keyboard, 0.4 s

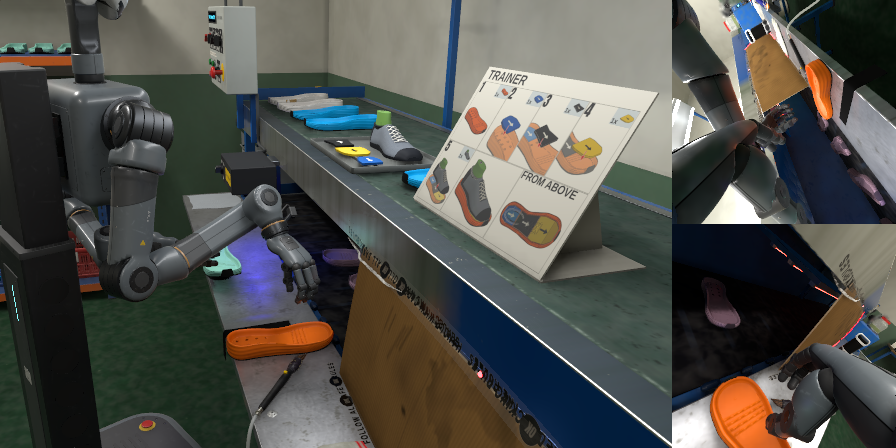R -76 610 1268, 0 100 -1, 72 -1 -69, 45, tips 17 16 124, 26 78 125, 6 77 125, -15 78 121. L -325 574 1396, 78 17 60, -62 11 78, 96, tips 17 13 122, 29 -106 123, 6 -107 125, -18 -107 121. Base. Camera 751, 1 33 94, 100 -2 0

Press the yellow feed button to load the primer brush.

R> x1 B 0 0 -12.9
